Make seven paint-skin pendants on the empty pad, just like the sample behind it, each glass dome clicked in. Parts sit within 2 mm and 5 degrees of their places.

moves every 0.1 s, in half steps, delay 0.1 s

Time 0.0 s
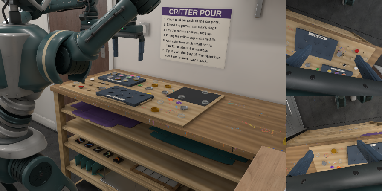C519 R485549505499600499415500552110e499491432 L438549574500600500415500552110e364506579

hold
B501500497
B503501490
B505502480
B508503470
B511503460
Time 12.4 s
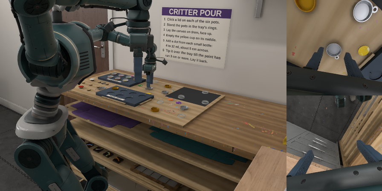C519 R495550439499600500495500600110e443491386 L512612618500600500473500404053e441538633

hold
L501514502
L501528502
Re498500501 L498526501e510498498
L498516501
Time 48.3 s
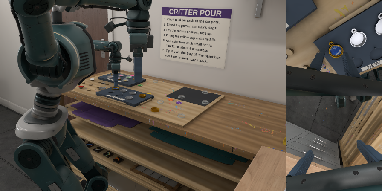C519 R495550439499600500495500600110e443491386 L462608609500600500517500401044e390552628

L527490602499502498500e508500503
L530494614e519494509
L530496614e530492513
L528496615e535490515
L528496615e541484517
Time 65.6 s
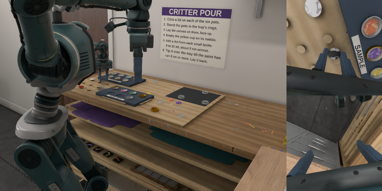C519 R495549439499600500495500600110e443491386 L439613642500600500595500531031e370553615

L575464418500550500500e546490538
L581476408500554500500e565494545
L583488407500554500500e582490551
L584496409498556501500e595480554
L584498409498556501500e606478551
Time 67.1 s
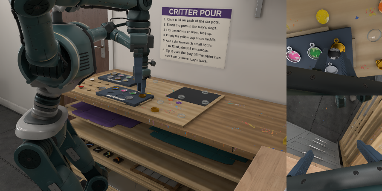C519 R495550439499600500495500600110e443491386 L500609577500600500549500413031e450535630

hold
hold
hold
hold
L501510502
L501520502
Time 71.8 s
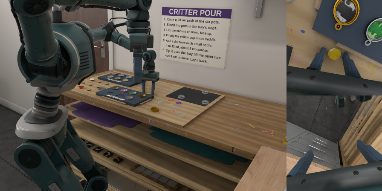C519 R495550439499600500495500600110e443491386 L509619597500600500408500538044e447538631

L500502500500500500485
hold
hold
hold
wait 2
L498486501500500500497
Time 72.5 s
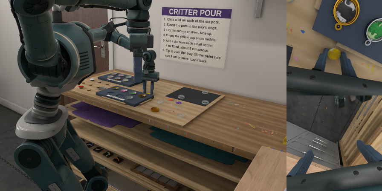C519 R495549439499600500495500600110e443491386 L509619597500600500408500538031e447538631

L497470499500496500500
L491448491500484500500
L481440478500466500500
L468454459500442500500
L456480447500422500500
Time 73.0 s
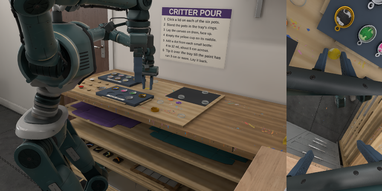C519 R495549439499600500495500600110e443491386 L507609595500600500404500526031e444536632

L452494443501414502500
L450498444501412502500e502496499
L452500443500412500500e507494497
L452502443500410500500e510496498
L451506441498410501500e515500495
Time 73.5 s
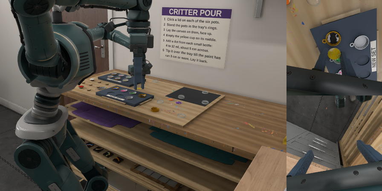C519 R495550439499600500495500600110e443491386 L495606580500600501412500452031e444535632

L455508444498414501500e523498492
L464512455500432500500e522502495
L475514470500452500500e519502494
L484512485500474500500e511502495
Le502504499
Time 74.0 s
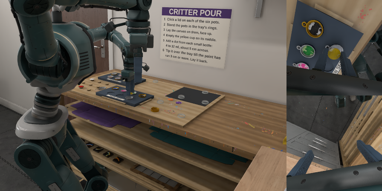C519 R495550439499600500495500600110e443491386 L484609567500600500461500408031e449536630

L500500500
hold
hold
hold
L500510500
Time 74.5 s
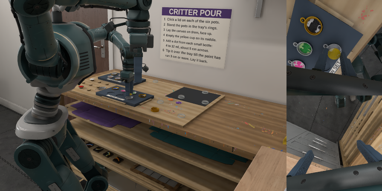C519 R495549439499600500495500600110e443491386 L484609566500600500464500407031e449536630

L500520500
L500520500
L500512500
hold
L500502500500500500508
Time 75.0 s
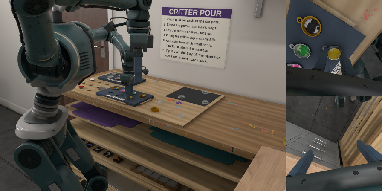C519 R495549439499600500495500600110e443491386 L484613566500600500464500407031e450537630

hold
hold
hold
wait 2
L500486500
L502472504500500500508
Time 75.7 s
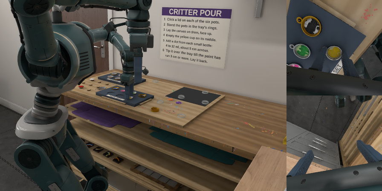C519 R495550439499600500495500600110e443491386 L484613566500600500464500407039e450537630

L509472520500496500500
L518480540498490501500
L532486571500484500500
L541490596500478500500
L544494607500476500500
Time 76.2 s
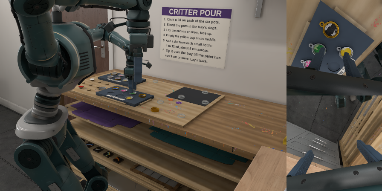C519 R495550439499600500495500600110e443491386 L489607578500600500473500404047e442537633

L547496608500476500500
L547496608500476500500
L546500606502476499500
L546512606502476499500
L546522606500476500500e514496496
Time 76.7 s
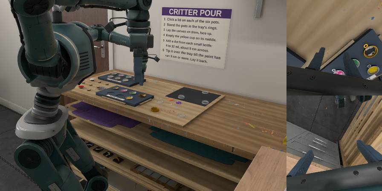C519 R495549439499600500495500600110e443491386 L501606607500600500495500400047e432539635

L549518607500476500500e524494494
L549510607502476499500e532492492
L548506606502476499500
L548504606502476499500
L549508607502476499500
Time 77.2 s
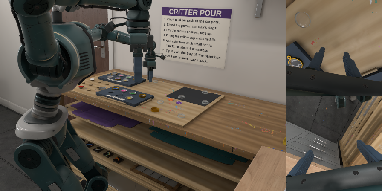C519 R495550439499600500495500600110e443491386 L513610636500600499518499402047e439538634

L547508604502478499500
L537510582502482499500
L527512554502486499500
L514508526
L506504508
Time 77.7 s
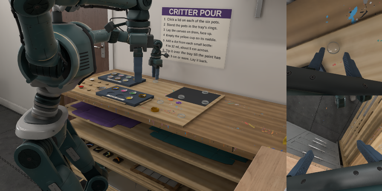C519 R495549439499600500495500600110e443491386 L522612658500600499534500406047e454539628

hold
L502500499
hold
L500502500
L500514500
L498526501
L500524500
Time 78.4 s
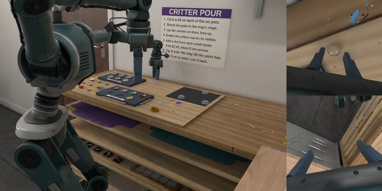C519 R495549439499600500495500600110e443491386 L522613658500600500534500406047e456540628

L500516500
hold
hold
L500500500500500500476
L500500500
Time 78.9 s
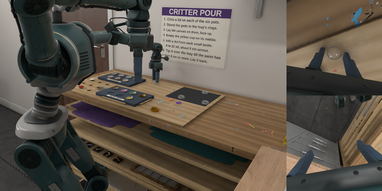C519 R495549439499600500495500600110e443491386 L522617658500600500534500406047e456542627

hold
hold
hold
hold
L500486500
L497472497
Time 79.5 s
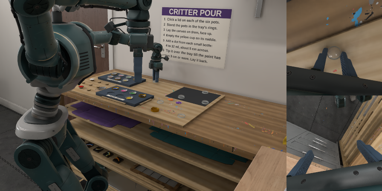C519 R495549439499600500495500600110e443491386 L522617658500600500534500406033e457542627

L482468484
L462474469500498500500
L437482449
L420486435498498501500
L411480424498496501500
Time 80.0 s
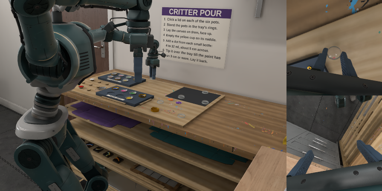C519 R495550439499600500495500600110e443491386 L514611652500600501535500406033e444538632

L406472420
L403476417498498501500
L401490418499498503500
L401500418499496503500e410526490
L402506419e410530486
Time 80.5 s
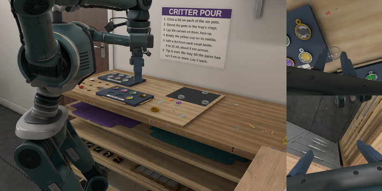C519 R495549439499600500495500600110e443491386 L490606630501600500537500407033e415542635

L403508417498496501500
L404510419
L421508433
L443508451499498503500e455508483
L468506473e474508490
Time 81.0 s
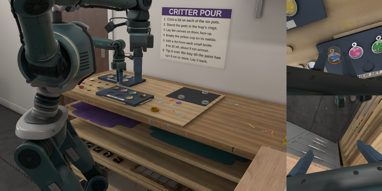C519 R495549439499600500495500600110e443491386 L465607609501600500540500408033e393547630

L487504491
hold
hold
L501512502
L498522501
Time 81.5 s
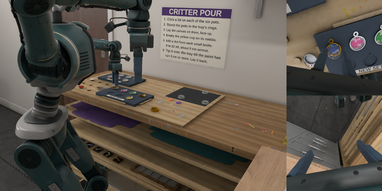C519 R495549439499600500495500600110e443491386 L461608606500600500541500409033e390548629

L498522501
L500516500
L500514500
L500512500
L500516500
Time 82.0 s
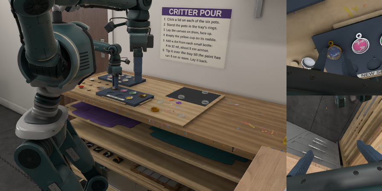C519 R495549439499600500495500600110e443491386 L461613606500600500541500409033e391548629

L500520500
L500524500
L500526500
L500526500
hold
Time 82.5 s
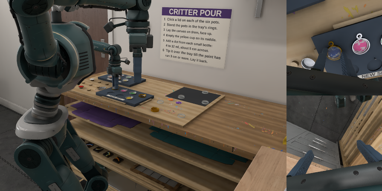C519 R495550438499600500495500600110e443491386 L461613606500600501540501409034e391547629

hold
L499514498498502501500
L497506499498504501500
L499502498498504501500
L499502498500502500507
hold
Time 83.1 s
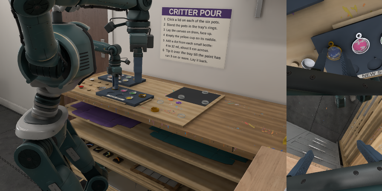C519 R495550439499600500495500600110e443491386 L461613606500600500539500408034e391547629

L500500500498500501510
L500500500498500501508
L500498500
L497486499e494508496
L502474499500500500505
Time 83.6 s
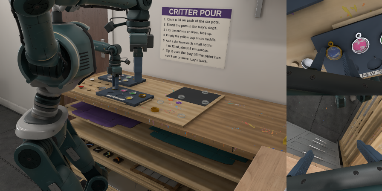C519 R495549439499600500495500600110e443491386 L461613606500600500538500408042e391547629

L524472496
L550478490
L583486480
L612490471500498500500
L626492467
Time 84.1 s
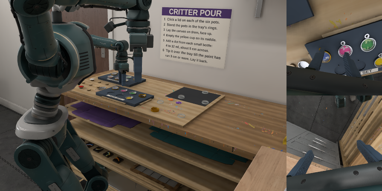C519 R495549439499600500495500600110e443491386 L474607603500600500539500408047e403545633

L628494468
L626496469e642464484
L626498467500498500500e634464472
L626500469e629470459
L626504469501498497500
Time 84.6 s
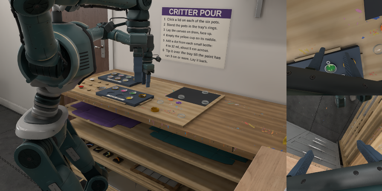C519 R495550439499600500495500600110e443491386 L509606594499600500540500408047e442535633

L626518469
L626528469499498498500
L626526469
L623516471
L597510478
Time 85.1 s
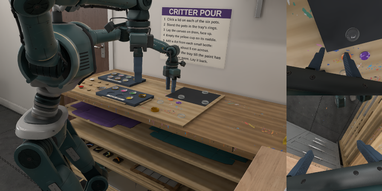C519 R495549439499600500495500600110e443491386 L543610586499600500541500409047e473535616

L568510485
L533508496
hold
hold
L501500502
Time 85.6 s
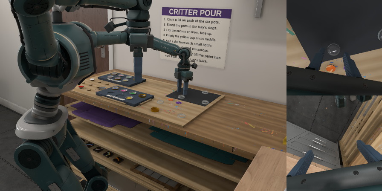C519 R495549439499600500495500600110e443491386 L555612583500600500541500409047e485539603

hold
hold
L497516499
L496528500500498500500
L496526502
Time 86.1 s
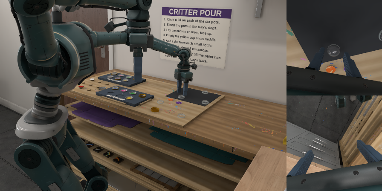C519 R495549439499600500495500600110e443491386 L555614583500600500541500409047e485540603

L500514500
L500508500
hold
hold
L500498500500500500476
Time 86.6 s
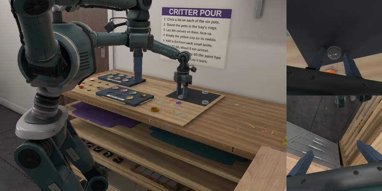C519 R495549439499600500495500600110e443491386 L554617584500600500542500409047e485541603

hold
hold
hold
hold
hold
L501486502
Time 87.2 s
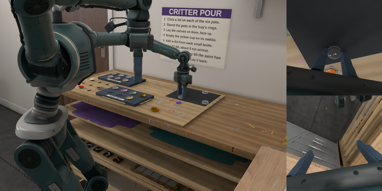C519 R495549439499600500495500600110e443491386 L554617584500600500542500409033e485541603

Re499500498 L496472502e496478506
L476470504
L451478507
L414484515
L388486520
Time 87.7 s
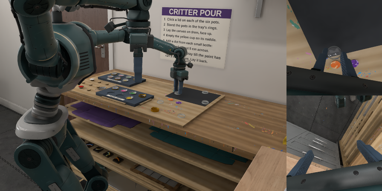C519 R495550439499600500495500600110e443491386 L547611585501600500542500409033e481537608

L374480522
L371472521
L373478520
L373492520
L374502522
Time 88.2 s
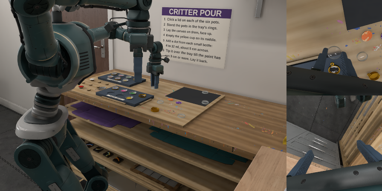C519 R495550439499600500495500600110e443491386 L514606590501600500542499409033e455534628

L372506523
L372508523501500502500
L378508520
L402508516
L432508511e422524494
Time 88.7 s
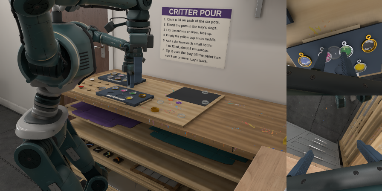C519 R495549439499600500495500600110e443491386 L481607595501600500542499409033e422541636

L466506507
hold
hold
hold
L499510503
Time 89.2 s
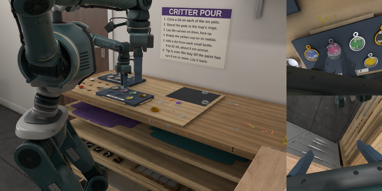C519 R495549439499600500495500600110e443491386 L475608596500600500542500409033e411544635

L499522503
L498522501
L500516500
L500514500
L500516500
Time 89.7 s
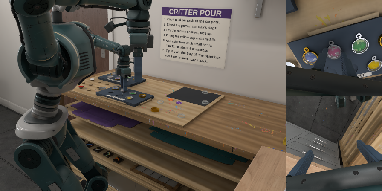C519 R495549439499600500495500600110e443491386 L474613596500600500542500409033e412544635

L500518500
L500524500
hold
hold
hold
